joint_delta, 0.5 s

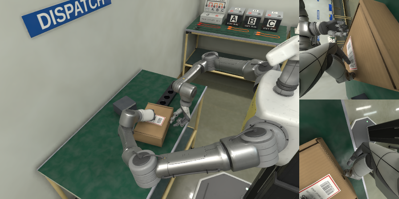R joints 62 45 -70 114 -107 71 45, 486 -29 61, 53 55 -65, -63 -26 -73, 6, tips 16 35 135, 16 67 136, 7 47 80, -11 43 71. L joints 64 44 -79 76 -37 50 30, 644 14 86, 44 -59 -68, 80 60 0, 18, tips 15 -27 134, 16 -75 135, 7 -47 80, -11 -43 72. Torso joints 721. Base. Camera 208 726 939, 38 -66 -65, -88 -48 -3

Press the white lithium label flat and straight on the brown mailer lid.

R489497492482496487468501t500500500i500500500m500499499r500500500 L490547476638444358601499t500499500i501501500m500500500r500500500 B500500500
